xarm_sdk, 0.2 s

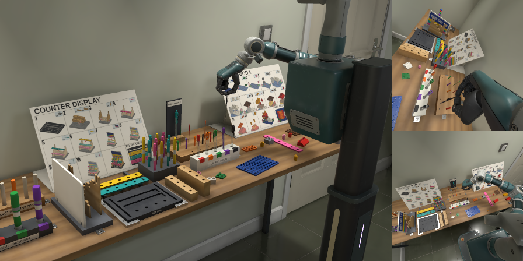R 529 -49 256, 2 1 -100, 42 91 1, 0, tips 17 38 106, 19 51 108, 6 44 71, -10 41 63, -22 40 56. Base. Camera -709 1152 785, 71 -60 -37, -64 -77 4
arm.set_servo_cartesian([529.3, -49.0, 256.2, 179.2, 0.7, 155.3])
arm.set_gripper_position(0)
arm.move_thumb(17.2, 37.7, 106.0)
arm.move_index(19.2, 51.1, 107.8)
arm.move_middle(6.4, 43.5, 70.5)
arm.move_ring(-9.6, 41.1, 62.9)
arm.move_little(-21.7, 40.1, 56.5)
base.move(0.0, 0.0, 0.0)

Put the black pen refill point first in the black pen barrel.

arm.set_servo_cartesian([499.3, -56.7, 265.6, 179.4, 0.3, 155.4])
arm.move_thumb(17.3, 38.2, 105.7)
arm.move_index(19.4, 50.7, 107.4)
arm.move_middle(6.3, 44.0, 70.6)
arm.move_little(-21.4, 40.1, 56.4)
